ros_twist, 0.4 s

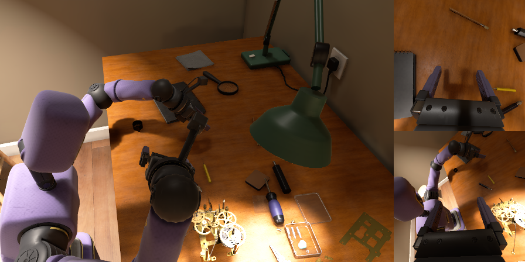R 383 -118 1052, 6 87 -49, 88 -27 -38, 68. L 553 221 828, 67 -7 -74, 1 -100 10, 68. Camera 337 -526 1494, 19 71 -68, 97 -26 0

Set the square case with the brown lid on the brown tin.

right_twist: {linear: {x: 0.000, y: -0.001, z: 0.000}, angular: {x: 0.00, y: 0.00, z: 0.00}}
right_gripper: {position: 0.068}
left_twist: {linear: {x: 0.066, y: -0.164, z: -0.013}, angular: {x: -0.03, y: -0.23, z: -0.64}}
left_gripper: {position: 0.068}
